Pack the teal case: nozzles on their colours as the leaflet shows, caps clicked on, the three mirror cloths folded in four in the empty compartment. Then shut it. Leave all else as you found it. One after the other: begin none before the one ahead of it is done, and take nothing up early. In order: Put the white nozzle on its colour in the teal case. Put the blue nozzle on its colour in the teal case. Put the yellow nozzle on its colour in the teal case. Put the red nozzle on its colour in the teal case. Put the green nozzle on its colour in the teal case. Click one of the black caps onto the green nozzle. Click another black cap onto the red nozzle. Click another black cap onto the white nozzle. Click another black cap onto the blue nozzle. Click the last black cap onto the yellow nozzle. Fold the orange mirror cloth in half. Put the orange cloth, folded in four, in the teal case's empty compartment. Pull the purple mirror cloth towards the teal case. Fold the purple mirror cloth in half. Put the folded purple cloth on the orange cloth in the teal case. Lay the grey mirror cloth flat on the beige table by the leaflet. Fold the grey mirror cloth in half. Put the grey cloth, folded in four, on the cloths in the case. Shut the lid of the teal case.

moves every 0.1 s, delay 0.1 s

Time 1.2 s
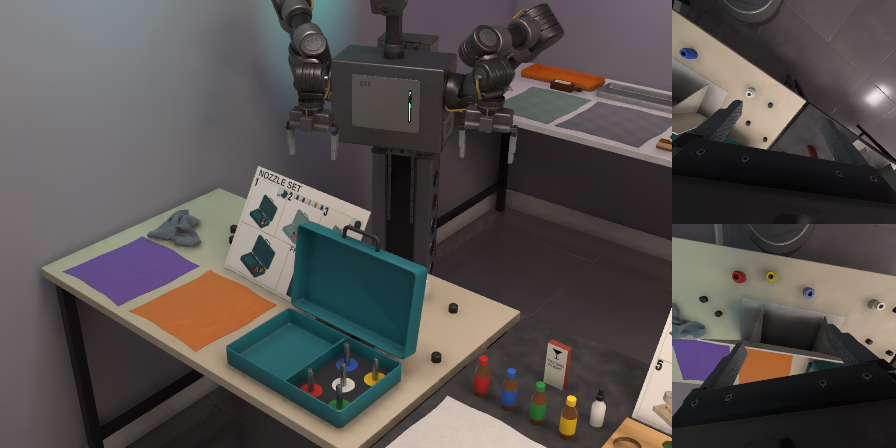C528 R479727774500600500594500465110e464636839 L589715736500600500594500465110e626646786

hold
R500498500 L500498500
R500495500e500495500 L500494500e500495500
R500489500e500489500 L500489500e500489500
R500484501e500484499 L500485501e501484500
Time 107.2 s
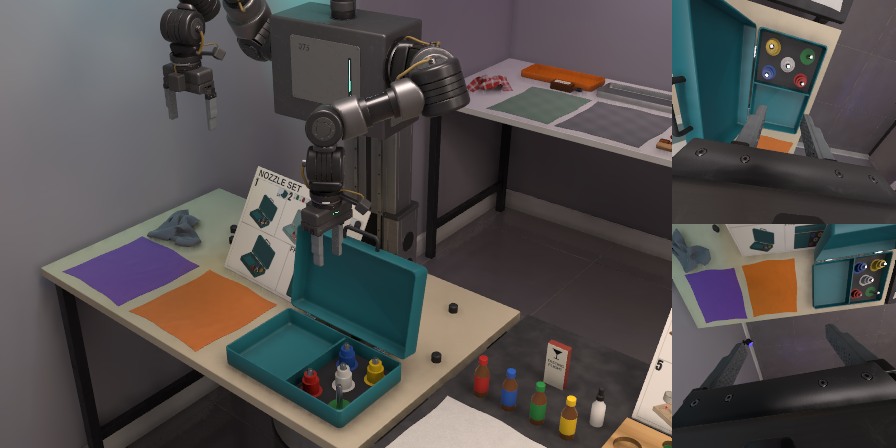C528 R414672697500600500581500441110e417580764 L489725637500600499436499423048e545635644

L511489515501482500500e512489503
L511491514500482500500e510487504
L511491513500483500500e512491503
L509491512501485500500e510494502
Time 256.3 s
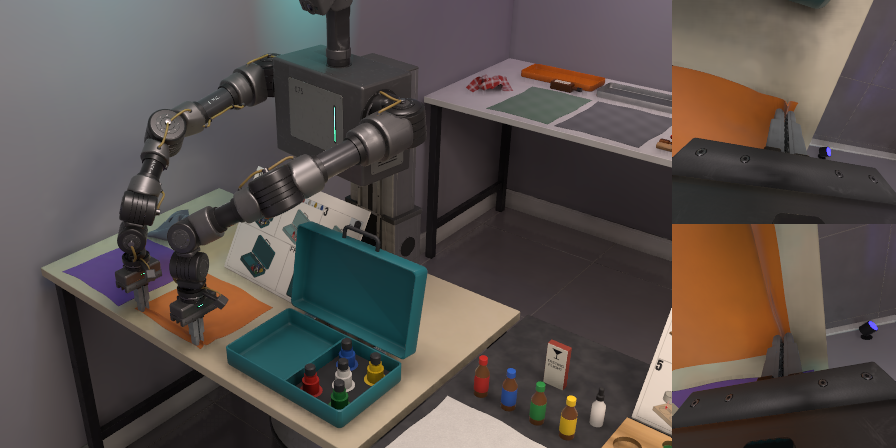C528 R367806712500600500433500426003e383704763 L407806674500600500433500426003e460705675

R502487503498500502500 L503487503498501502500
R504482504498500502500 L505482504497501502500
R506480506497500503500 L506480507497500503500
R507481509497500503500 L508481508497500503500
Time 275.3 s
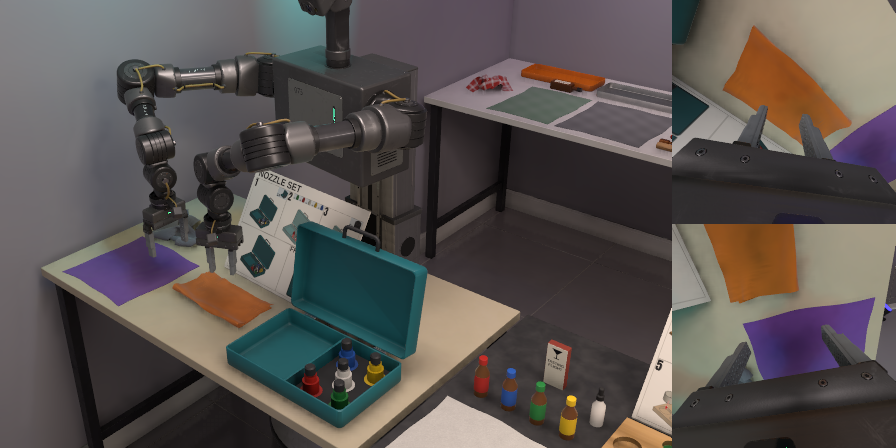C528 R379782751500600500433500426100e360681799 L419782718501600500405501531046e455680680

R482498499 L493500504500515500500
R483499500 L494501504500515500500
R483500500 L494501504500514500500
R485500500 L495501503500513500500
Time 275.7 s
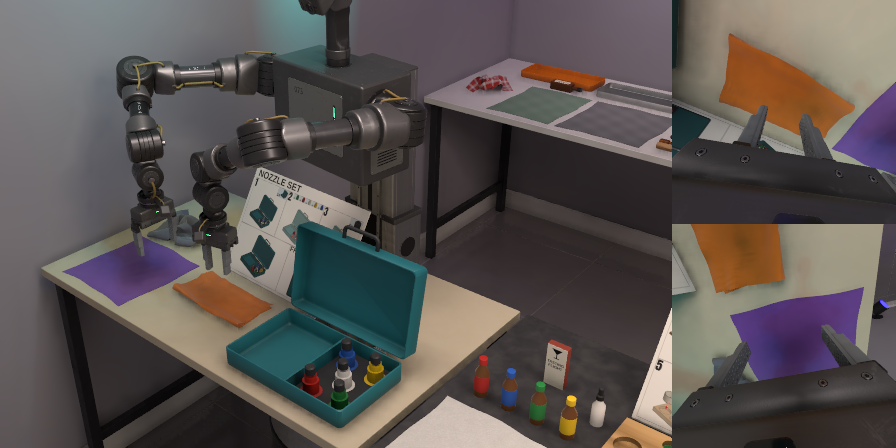C528 R370782751500600500433500426100e360680802 L416783720500600500416500554046e453679685

R488500499 L496500503500511500500
R491500499 L498500502500508500500
R493500500 L498500501500506500500
hold
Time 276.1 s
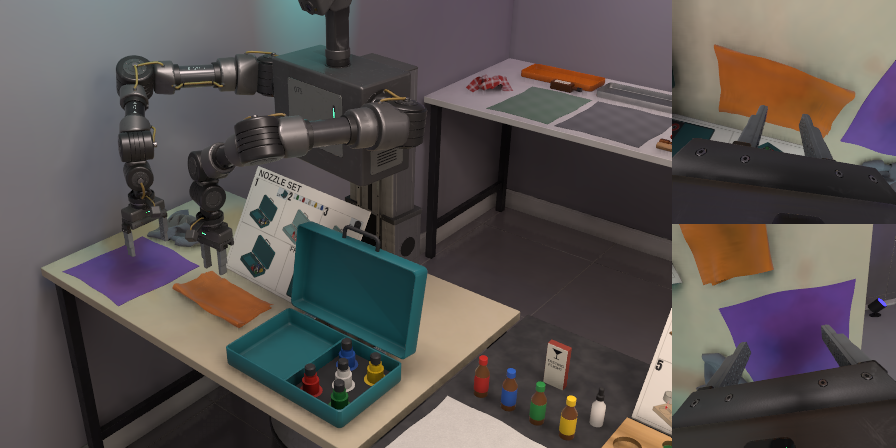C528 R365782751500600500433500426100e359680802 L414783721500600500424500565046e452679686

L500500501
hold
hold
L500505500
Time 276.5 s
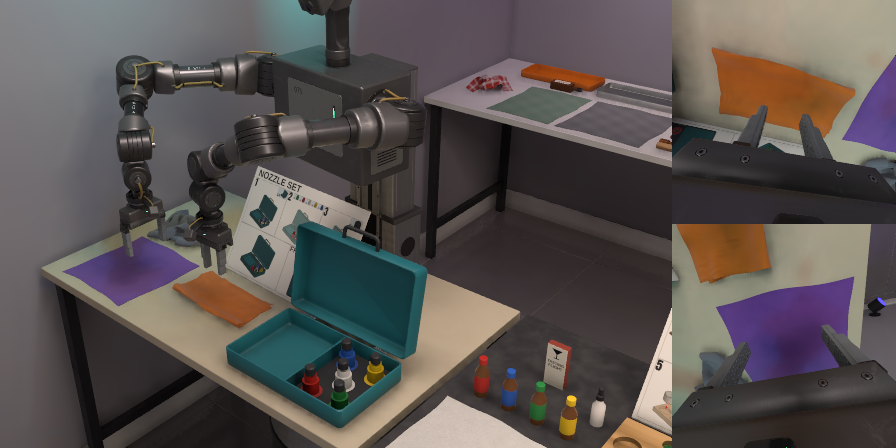C528 R364782751500600500433500426100e359680802 L414783721500600500426500567046e451679687

L500512500500501500500e498506502
L501519500e497511504
L501523500e498518501
R500500500 L501526501501501500500e499525499
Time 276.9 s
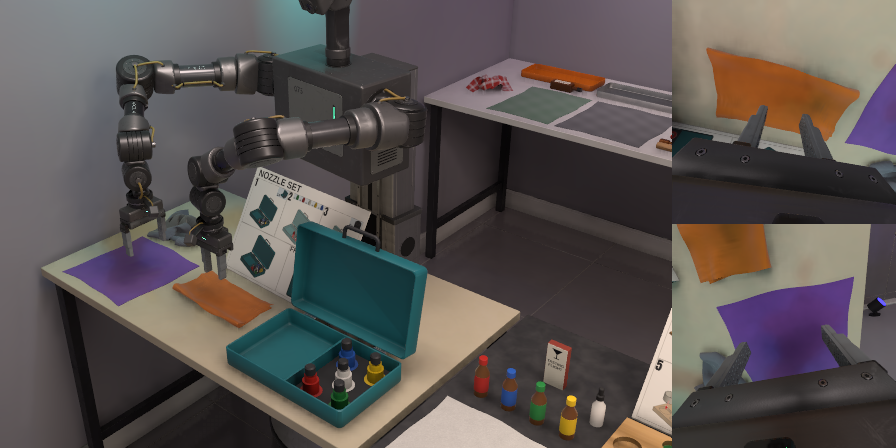C528 R364782751500600500433500426100e359680802 L414787721500600500427500568046e451681688

L501526500e501528498
L501526500e501527500
L501525501499501501500e502525501
L501518501e501522501
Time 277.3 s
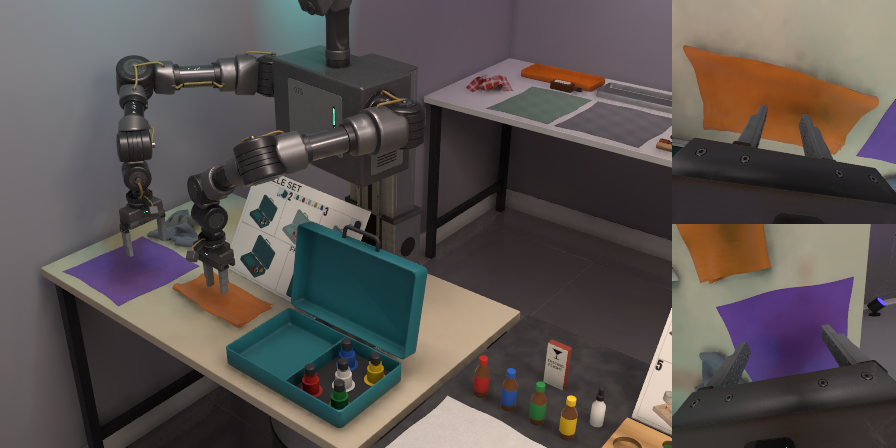C528 R364782751500600500433500426100e359680803 L415799721501600501427500568046e451693688

L501512501e503515499
L500506500500500500500e501508500
hold
L501500500
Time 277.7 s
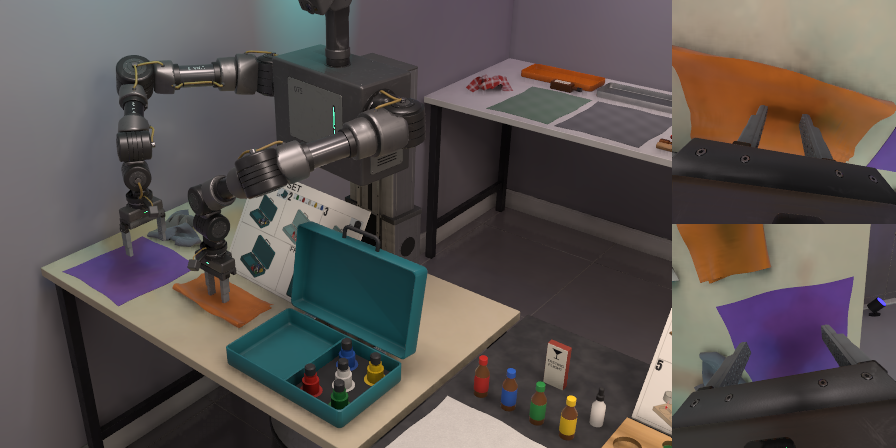C528 R364782751500600500433500426100e359680802 L415804722500600500428500569046e451699688

hold
hold
L500501500
L500503500
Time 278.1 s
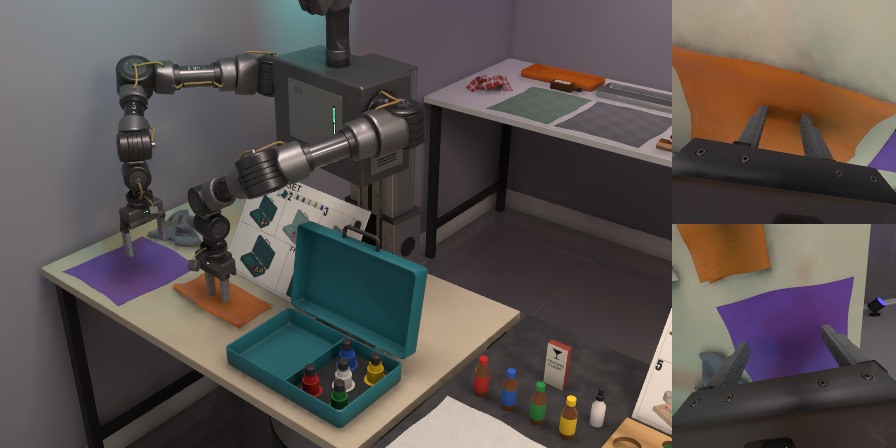C528 R364782751500600500433500426100e359680802 L415805722500600500428500569046e451699688

L500503500
L500503500
L500503500
L501502500500500500494
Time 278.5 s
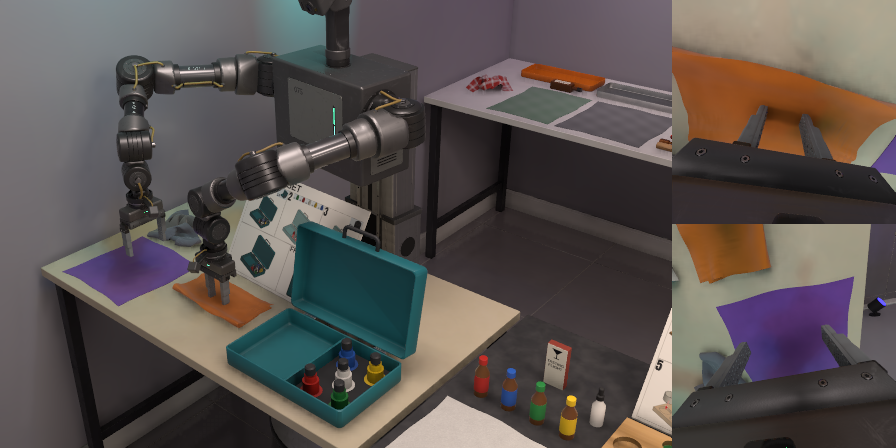C528 R364782751500600500433500426100e359680803 L415806722500600500428500569046e451700688

L501502500
hold
L500503500500500500497
hold
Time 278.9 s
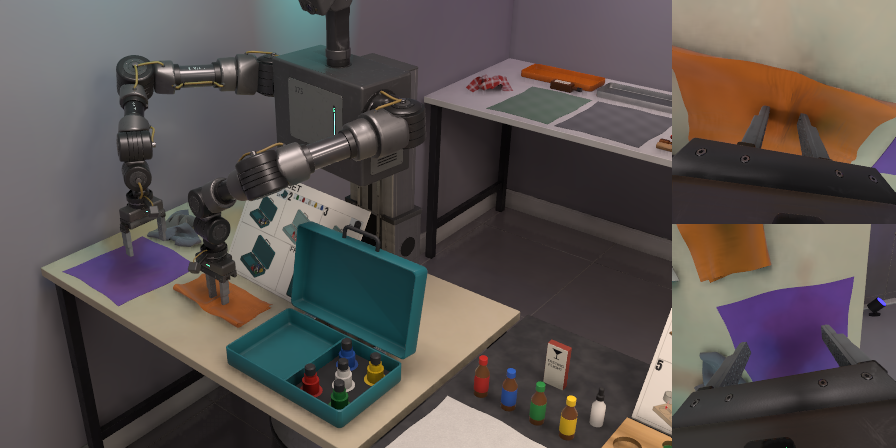C528 R364782751500600500433500426100e359680802 L415806722500600500428500569037e451701688

hold
L500502500501500500493
hold
L500503500
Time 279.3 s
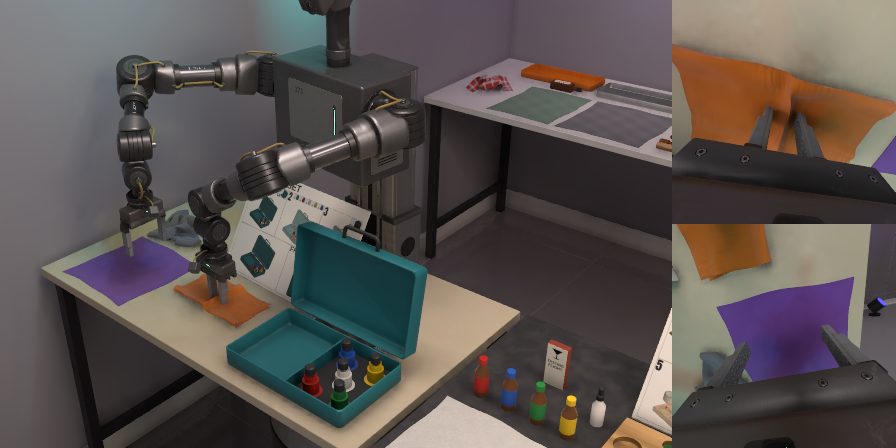C528 R364782751500600500433500426100e359680802 L415806722500600501428500569030e452701688

hold
L500503500500500500493
hold
L500502500500500500492
hold
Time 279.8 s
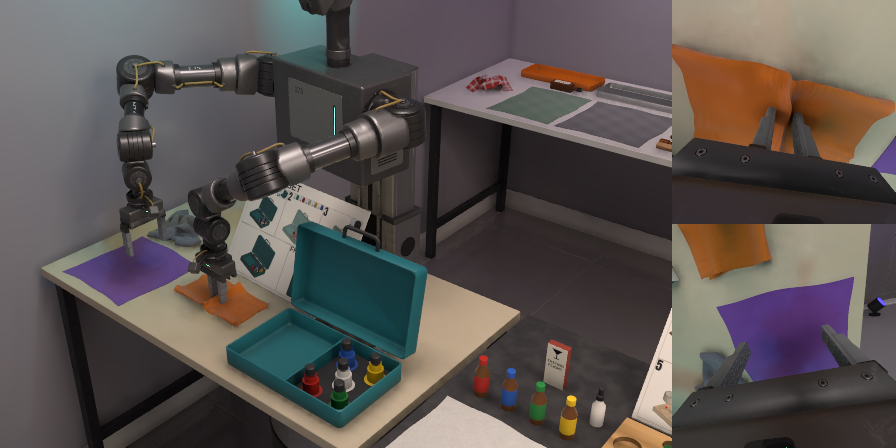C528 R364782751500600500433500426100e359680802 L415806721500600500428500569024e452701688

L500503501
hold
L500503500500500500495
L500502500
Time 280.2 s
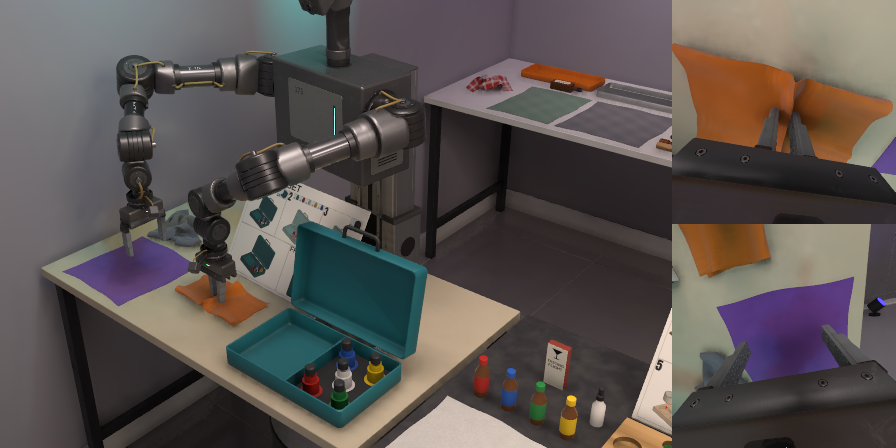C528 R364781751500600500433500426100e359680802 L415806722500600500428500569012e451701688

L500503500501500500494
L500503500501500500494
hold
hold
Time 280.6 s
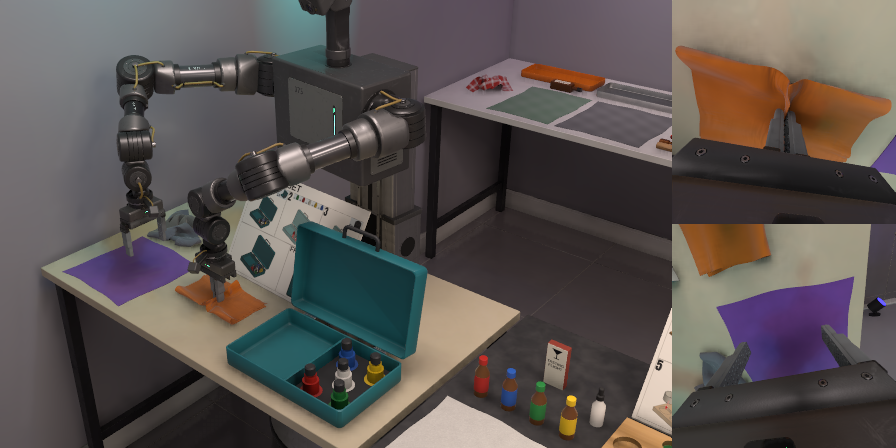C528 R364782751500600500433500426100e359680802 L415806722500600501428500569004e452701688

hold
L501502500
hold
L501503500
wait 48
L500496500
L500492499
L500486499
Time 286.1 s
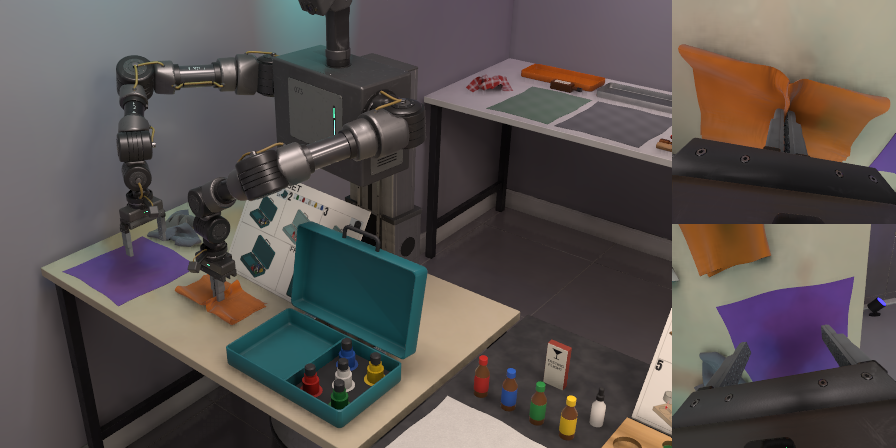C528 R364782751500600500433500426100e359680803 L415805722500600501428500569004e452700688

L500481499
L500478499
L500477498
L500476498
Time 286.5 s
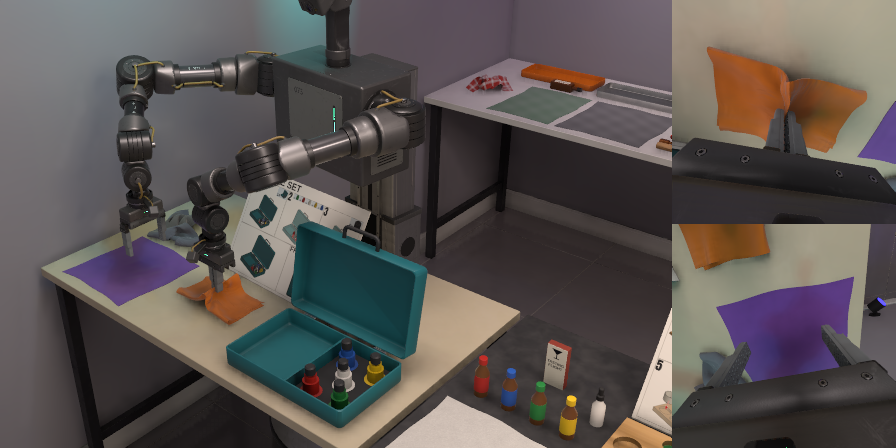C528 R364782751500600500433500426100e359680803 L415797721500600501428500569004e452695686

L499476497
L499476495
L499477493
L499478492
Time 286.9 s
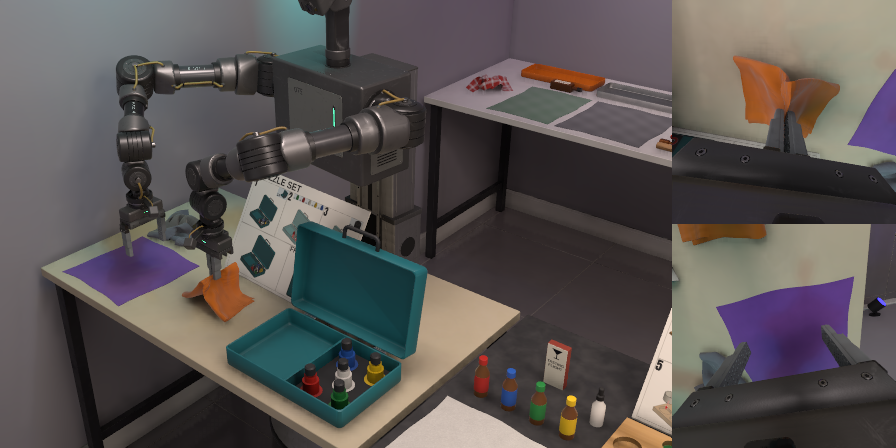C528 R364782751500600500433500426100e359680803 L414786719500600501428500569004e453687683

L499477492499499500500
L499477491
L499478491500499499500
L499478491
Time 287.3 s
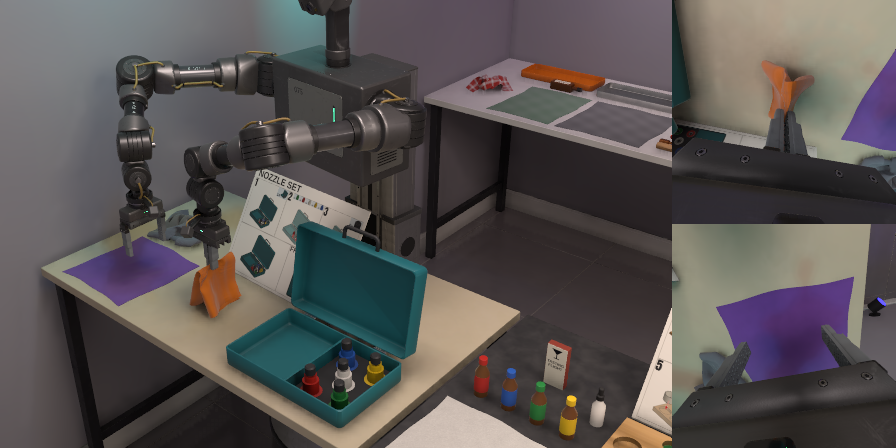C528 R364782751500600500433500426100e359680803 L413777716500600500427500568004e455680681

L498478491e504481498
L498481492
L499483493500499500500
L500487495
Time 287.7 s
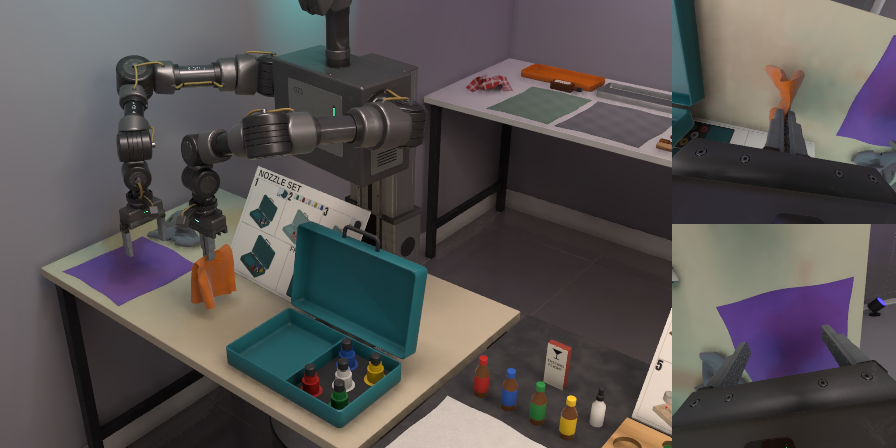C528 R364782751500600500433500426100e359680802 L413768712501600500427500568004e457673679

L500491497
L500496498
hold
L500500500
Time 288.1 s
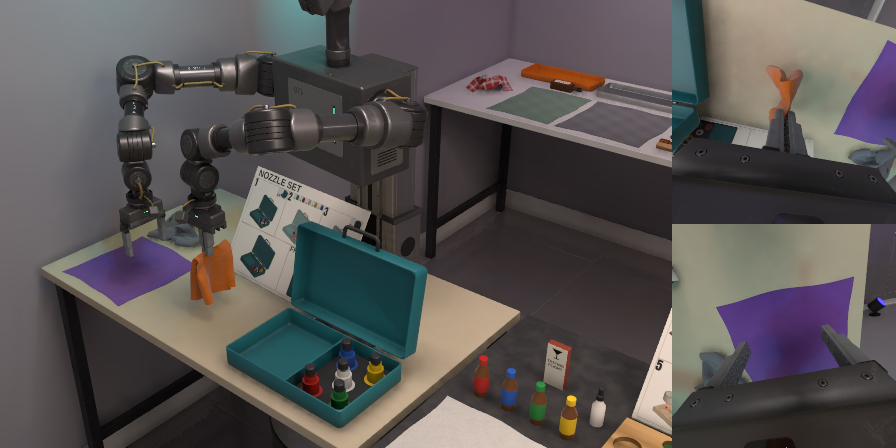C528 R364782751500600500433500426100e359680802 L413765711501600500426500567004e458670678

hold
hold
hold
hold
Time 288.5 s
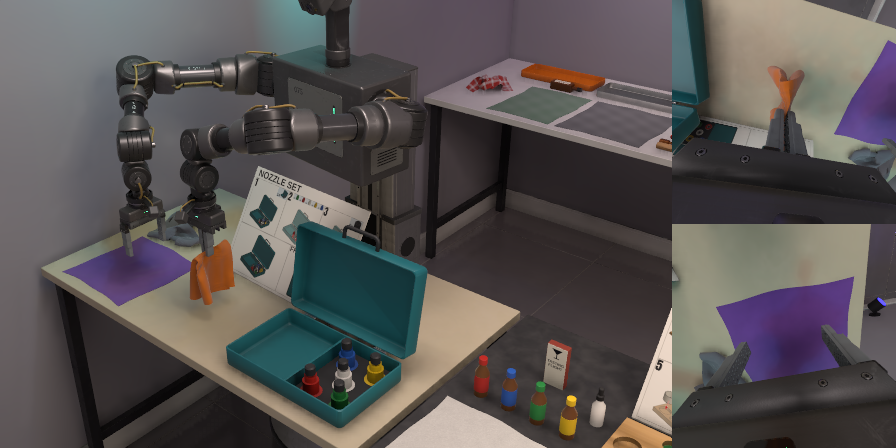C528 R364782751500600500433500426100e359680802 L412765711501600500426500567004e458670678

hold
hold
hold
hold
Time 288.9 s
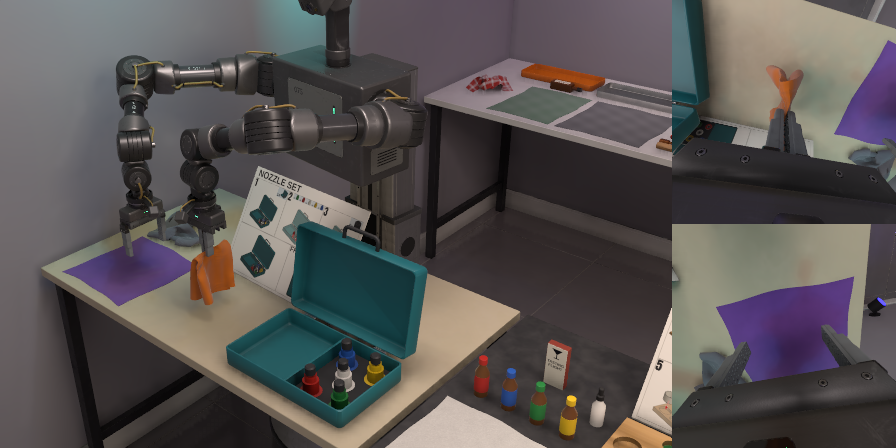C528 R364782751500600500433500426100e359680802 L412765711501600500426500567004e458670678

hold
hold
hold
hold
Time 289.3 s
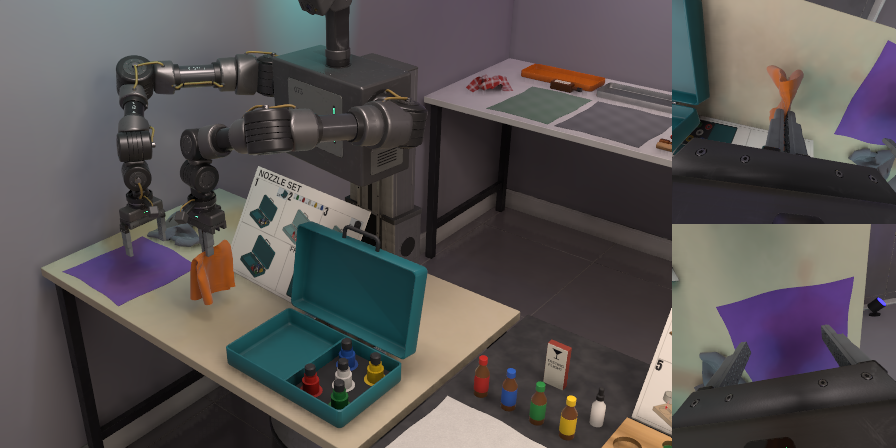C528 R364782751500600500433500426100e359680802 L412765711501600500426500567004e458670678

hold
hold
L501499500
L504498497500497500500
L507496492500494500500
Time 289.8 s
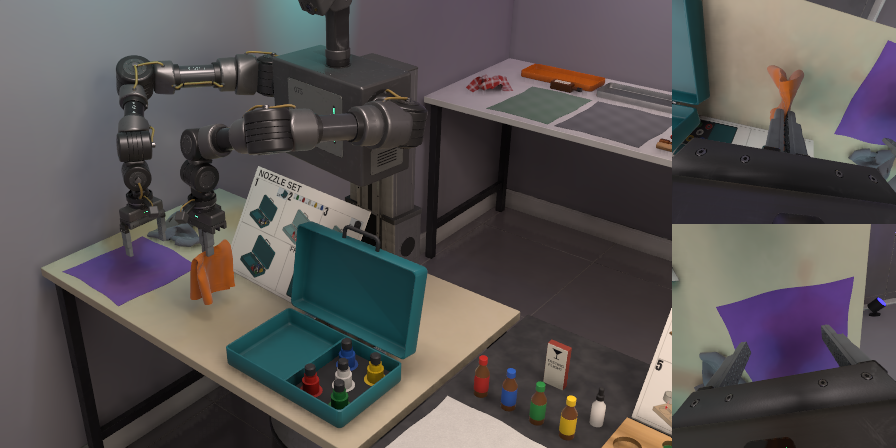C528 R364782751500600500433500426100e359680802 L413765711501600500426500567004e458670678

L511494488500492500500
L514492486500490500500
L516492484500489500500
L517491483500488500500
